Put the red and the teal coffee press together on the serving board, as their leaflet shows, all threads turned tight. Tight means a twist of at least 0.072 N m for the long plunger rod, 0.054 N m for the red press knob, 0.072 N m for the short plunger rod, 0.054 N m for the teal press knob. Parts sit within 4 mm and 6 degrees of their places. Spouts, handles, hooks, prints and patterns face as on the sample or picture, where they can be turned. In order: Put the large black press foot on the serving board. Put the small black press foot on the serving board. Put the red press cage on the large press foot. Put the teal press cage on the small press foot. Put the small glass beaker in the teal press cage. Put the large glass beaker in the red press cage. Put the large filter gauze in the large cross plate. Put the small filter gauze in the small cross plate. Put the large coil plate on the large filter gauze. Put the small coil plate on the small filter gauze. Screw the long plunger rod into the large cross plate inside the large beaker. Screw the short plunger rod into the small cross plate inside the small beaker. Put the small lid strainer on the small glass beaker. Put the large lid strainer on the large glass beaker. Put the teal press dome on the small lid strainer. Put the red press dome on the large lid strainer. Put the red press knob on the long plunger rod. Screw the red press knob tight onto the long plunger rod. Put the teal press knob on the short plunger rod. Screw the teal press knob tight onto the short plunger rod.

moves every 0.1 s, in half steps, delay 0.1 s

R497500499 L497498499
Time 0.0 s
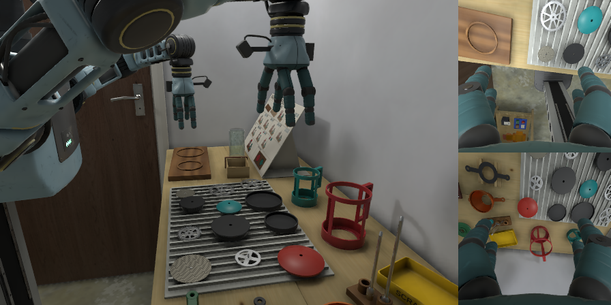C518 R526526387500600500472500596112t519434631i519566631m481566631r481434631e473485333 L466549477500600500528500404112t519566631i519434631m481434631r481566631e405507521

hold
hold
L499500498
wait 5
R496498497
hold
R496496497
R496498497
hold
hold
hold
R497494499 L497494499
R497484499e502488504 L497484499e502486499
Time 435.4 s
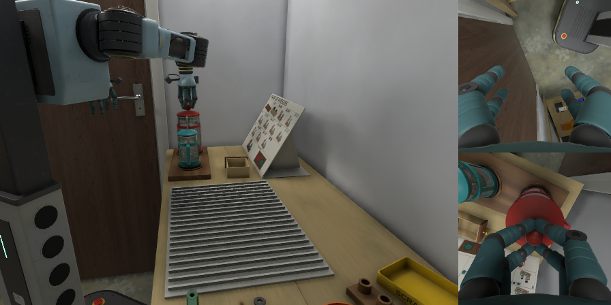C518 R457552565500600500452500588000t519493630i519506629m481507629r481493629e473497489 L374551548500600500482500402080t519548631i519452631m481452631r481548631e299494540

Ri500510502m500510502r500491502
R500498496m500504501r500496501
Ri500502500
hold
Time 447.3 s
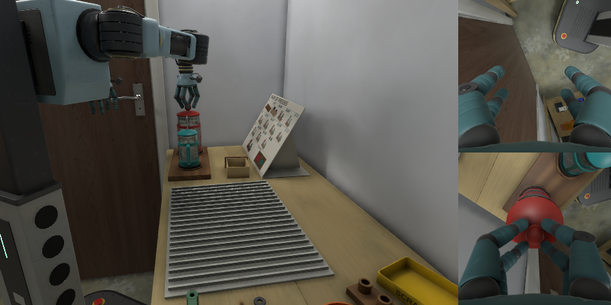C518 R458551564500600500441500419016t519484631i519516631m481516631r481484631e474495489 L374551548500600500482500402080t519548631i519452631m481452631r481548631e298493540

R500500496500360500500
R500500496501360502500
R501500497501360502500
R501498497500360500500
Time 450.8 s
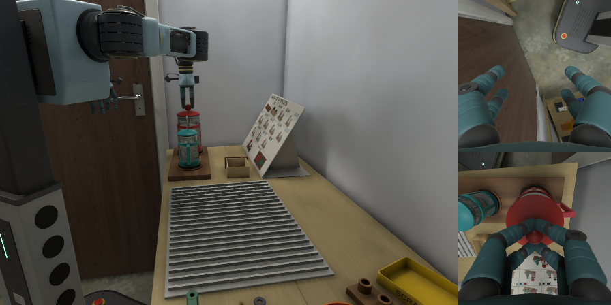C518 R458551564500600500489500599000t519496630i519506630m481505631r481495630e474493489 L374552548500600500482500402080t519548631i519452631m481452631r481548631e298494540

Rt499518490i500473483m500472481r500526483
Rm500472482
Rr500527483
R500502496
R500504496500506500500
R500506496500546500500
R501504497500590500500t499519489i500471481m500470479r500528481
R501504497500624500500t499521487i500468478m500467476r500531478
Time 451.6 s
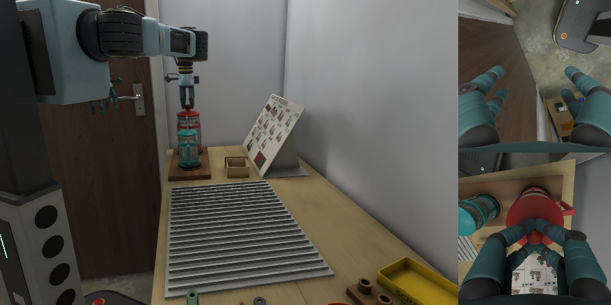C518 R457551564500600500504500600000t519496630i519506630m481505631r481495630e474493489 L374551548500600500482500402080t519548631i519452631m481452631r481548631e298493540

R501504497500636500500t499524485i500465474m500464472r500534474
R503504496500640500500t499525484i500464473m500463471r500535473
R503504496500642500500
R501504497501642502500
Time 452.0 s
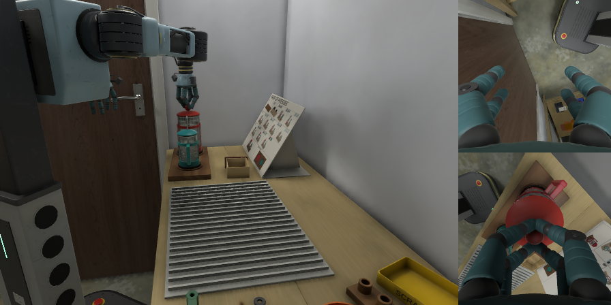C518 R457551564500600499574500567000t519497630i519506630m481505631r481495630e473494490 L374552548500600500482500402080t519548631i519452631m481452631r481548631e298494540

R501504497500642500500
R503504496500642500500
R503504496500642500500
R501504497500640500500
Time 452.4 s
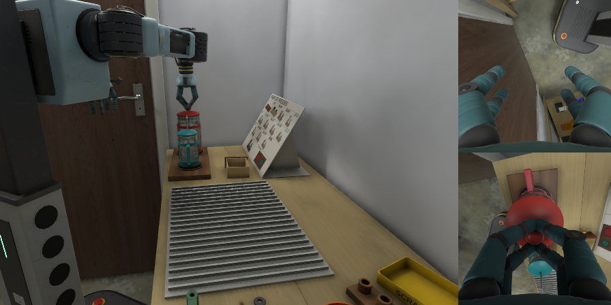C518 R457551564500600499599500489000t519497630i519506630m481505631r481495630e473494490 L374551548500600500482500402080t519548631i519452631m481452631r481548631e298494540

R501504497500640500500
R501504497500640500500
R503504496500642500500
R503504496500642500500
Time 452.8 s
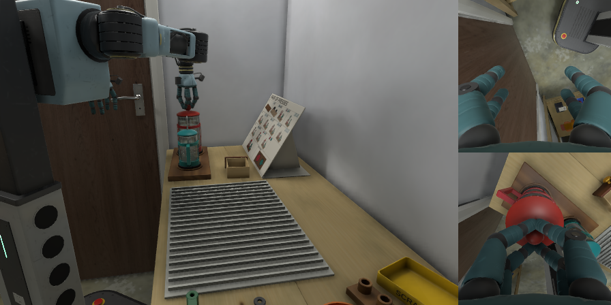C518 R457551564499600500559500419000t519497630i519506630m481505631r481495630e474494489 L374551548500600500482500402080t519548631i519452631m481452631r481548631e298494540

R501504497500642500500
R500504496500642500500
R500504496500642500500
R501504497500640500500e496512500
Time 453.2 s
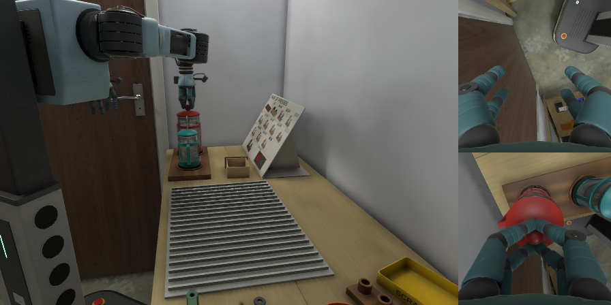C518 R457552564500600501479501402000t519497630i519506630m481505631r481495630e474495489 L374551548500600500482500402080t519548631i519452631m481452631r481548631e298494540

R501504497500640500500
R501504497498640501500
R501504497498642501500
R503504496500642500500
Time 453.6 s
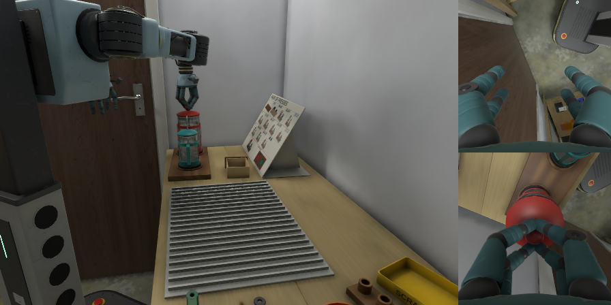C518 R457552565500600501413500450000t519497630i519506630m481505631r481495630e474496489 L374551548500600500482500402080t519548631i519452631m481452631r481548631e298493540

R502504495500642500500
R502504495500642500500
R501504497500642500500
R501504497500640500500
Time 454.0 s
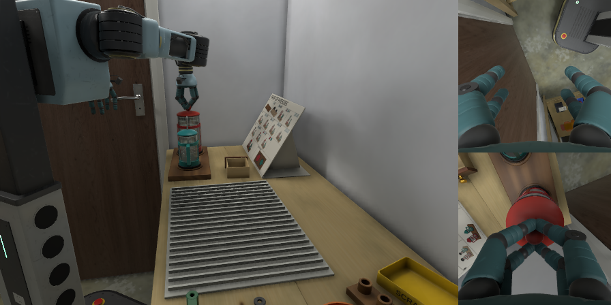C518 R457552564500600500405500532000t519497630i519506630m481505631r481495630e474497489 L374551548500600500482500402080t519548631i519452631m481452631r481548631e298493540

R501504497500632500500
R501504497498594501500
R503504496498550501500
hold
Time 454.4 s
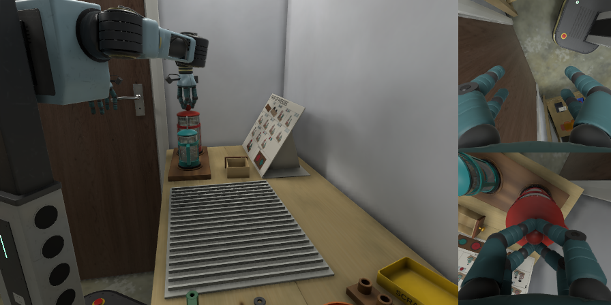C518 R457552564500600500447501585000t519497630i519506630m481505631r481495630e473497489 L374551548500600500482500402080t519548631i519452631m481452631r481548631e298493540

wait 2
Rt500524484
Rt500516490i500473482m500473481r500526482
Rt499500498i500493495m500493494r500506495
Rt499489501i500508501m500509500r500491501
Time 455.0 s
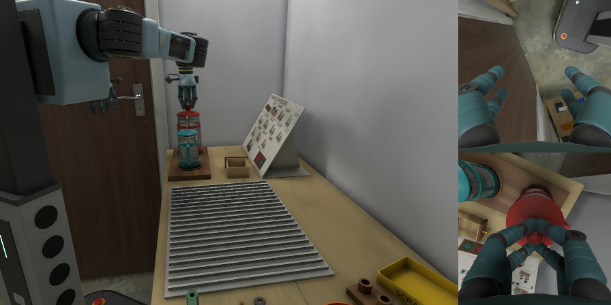C518 R457552564500600499451501587000t519496630i519506630m481505631r481495630e473497489 L374551548500600500482500402080t519548631i519452631m481452631r481548631e298493540

Rt499489501i500510501m500511500r500490501
Rt500490502i500510502r500490502
Rt500495501i500508501m500508501
R500498496t500499500i500503500m500503500
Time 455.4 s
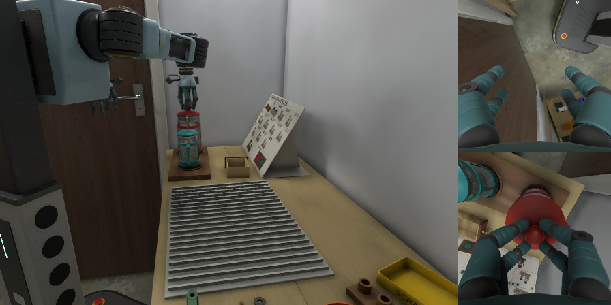C518 R458552564500600499451501587014t519484631i519515631m481515631r481485631e473497489 L374552548500600500482500402080t519548631i519452631m481452631r481548631e298494540

Rm500501500r500499500
Ri500499500
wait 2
R501494497502454499500
R501492497502408499500
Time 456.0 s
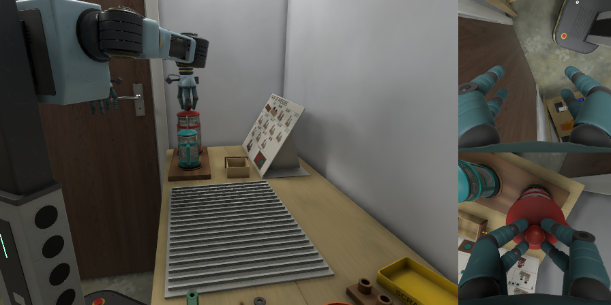C518 R458552564500600499450501586016t519484631i519516631m481517631r481484631e473497489 L374551548500600500482500402080t519548631i519452631m481452631r481548631e298493540

R501492497500374500500
R500494496500364500500
R500498496500362500500
R500500496500360500500
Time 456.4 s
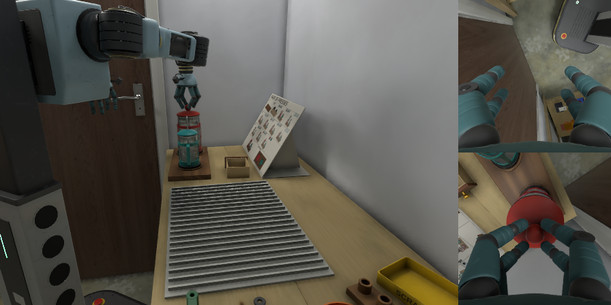C518 R458551564501600500405500531016t519484631i519516631m481517631r481484631e474496489 L374551548500600500482500402080t519548631i519452631m481452631r481548631e298493540

R501500497500360500500
R501498497500360500500
R500498496500360500500
R500498496500360500500
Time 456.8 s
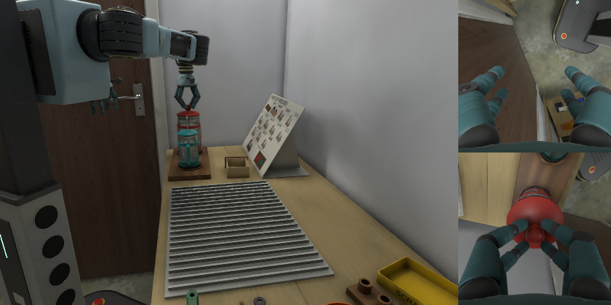C518 R458551564500600500413500450016t519484631i519516631m481517631r481484631e474496489 L374551548500600500482500402080t519548631i519452631m481452631r481548631e298493540

R501498497500360500500
R501498497500360500500
R499498498500360500500
R498500496500362500500
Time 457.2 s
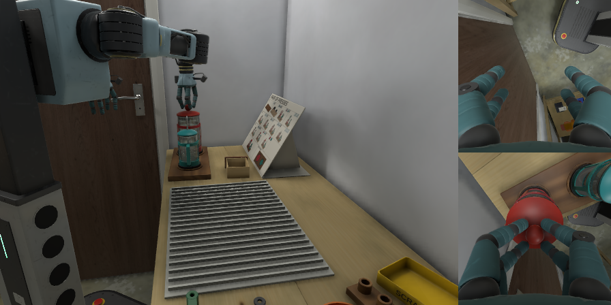C518 R458551564500600500479500402016t519484631i519516631m481517631r481484631e474495489 L374551548500600500482500402080t519548631i519452631m481452631r481548631e298493540

R500500496500362500500
R502500495500360500500
R503498496501360502500
R501498497501360502500
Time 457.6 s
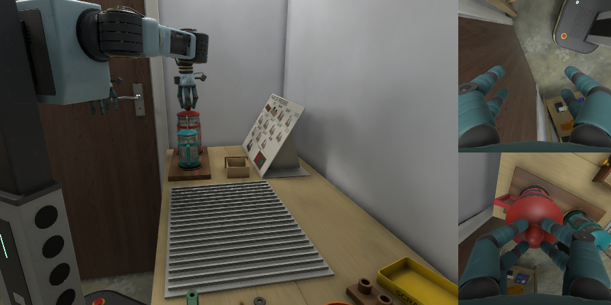C518 R457551564500600500559500419016t519484631i519516631m481517631r481484631e474494489 L374551548500600500482500402080t519548631i519452631m481452631r481548631e298493540

R501498497501360502500
R500498496502360499500
R501498497502360499500
R501500497500362500500
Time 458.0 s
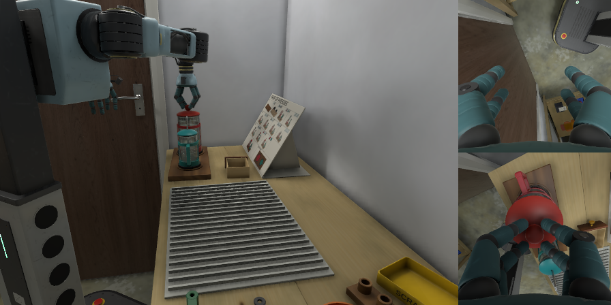C518 R458551564500600500599500490016t519484631i519516631m481517631r481484631e474494489 L374552548500600500482500402080t519548631i519452631m481452631r481548631e298493540

R501500497500362500500
R500498496500360500500
R501498497500360500500
R501498497500360500500
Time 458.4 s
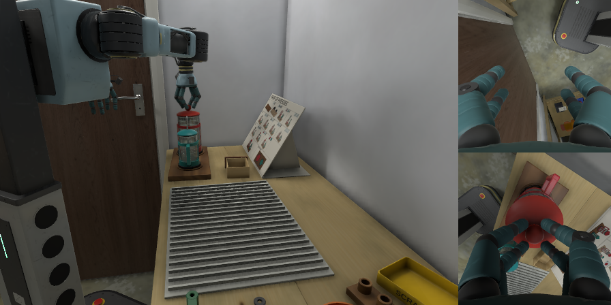C518 R458551564500600500574500567016t519484631i519516631m481517631r481484631e474494489 L374552548500600500482500402080t519548631i519452631m481452631r481548631e298493540

R501498497500360500500
R500498496500368500500
R500500496500408500500
R500500496500452500500
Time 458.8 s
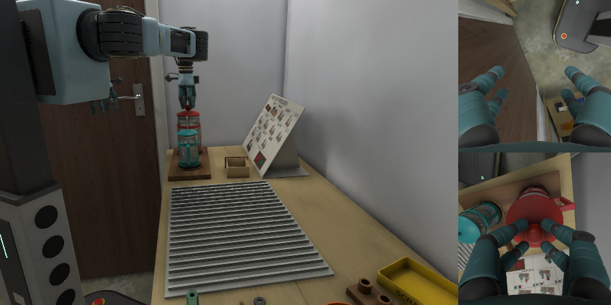C518 R458551564501600500503500600016t519484631i519516631m481517631r481484631e474493489 L374552548500600500482500402080t519548631i519452631m481452631r481548631e298493540

hold
hold
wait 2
Rt500505500i500495500m500496500r500505500
hold
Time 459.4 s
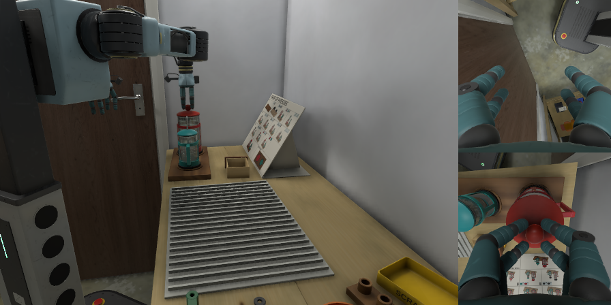C518 R458551564501600500490500599016t519484631i519516631m481517631r481484631e474493489 L374552548500600500482500402080t519548631i519452631m481452631r481548631e298493540

Rt500505500i500495500m500496500r500505500
Rt500505500i500495500m500496500r500505500
Rt500505500i500495500m500496500r500505500
Rt500505500i500495500m500496500r500505500
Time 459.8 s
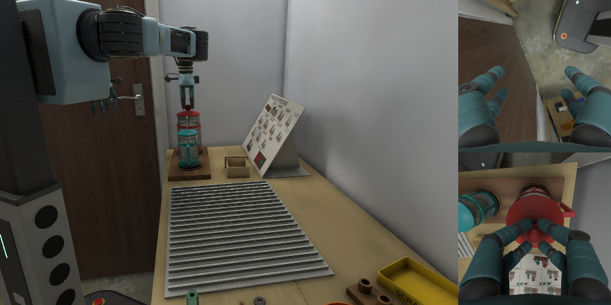C518 R458551564501600500490500599004t519490631i519511631m481512631r481489631e474493489 L374552548500600500482500402080t519548631i519452631m481452631r481548631e298493540

Rt500504500i500499500m500496500r500505500
Rm500495500r500500499
Rm500495500r500500499
Rt500506497i500490496m500492497r500510496
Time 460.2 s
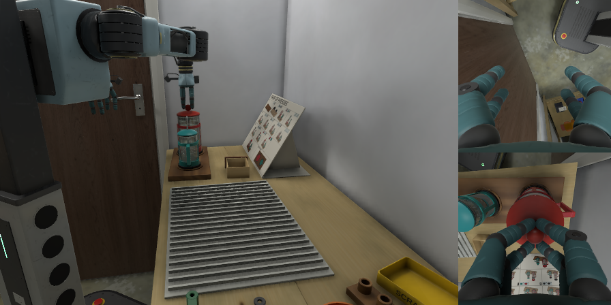C518 R457551564501600500490500599000t519494632i519509632m481509631r481492632e474493489 L374551548500600500482500402080t519548631i519452631m481452631r481548631e298493540

Rt500516491i500475486m500479487r500525487
Rt500524485i500464475m500467476r500536476
Rt500525483i500463472m500465473r500536472
hold
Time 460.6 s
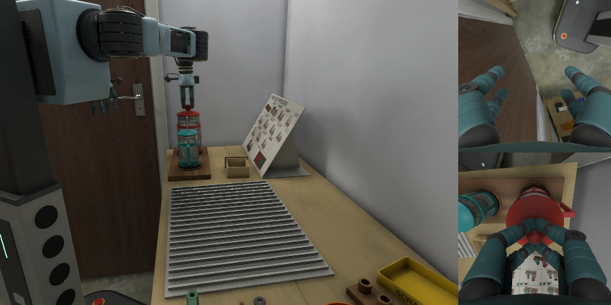C518 R458551564501600500490500599000t519496630i519506631m481506630r481496630e474493489 L374552548500600500482500402080t519548631i519452631m481452631r481548631e298493540

Rt499524484
hold
R501500497
R501504497
R501506497500524500500
R500506496500568500500
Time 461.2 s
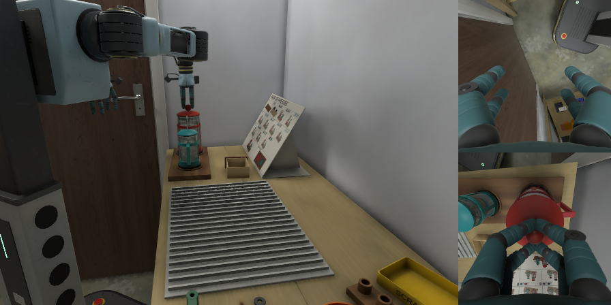C518 R458551564501600500490500599000t519497630i519506631m481506630r481496630e474493489 L374551548500600500482500402080t519548631i519452631m481452631r481548631e298493540

R501504497500610500500
R501504497500632500500
R501504497500640500500
R503504496501640502500
